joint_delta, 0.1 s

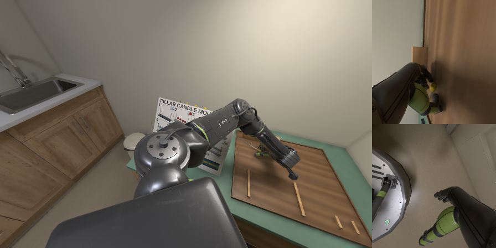R joints 19 27 -108 30 106 -22 22, 123 -333 437, -71 23 -67, 61 -28 -74, 96, tips 15 -12 123, 21 106 124, 4 106 125, -13 107 122, -28 104 102. L joints 82 30 -122 69 44 -77 72, 572 372 828, -24 59 -77, -92 -38 0, 17, tips 17 -24 106, 17 -69 107, 6 -43 74, -10 -40 66, -21 -39 60. Torso joints 451. Base. Head 73 42. Camera 47 80 1427, 22 71 -67, 96 -29 0

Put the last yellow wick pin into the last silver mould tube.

R500500500500500500501500t500500500i500500500r500500500 L499499499499500500500497t501499500i500504500m500500500r500500500l500500500 B500500500
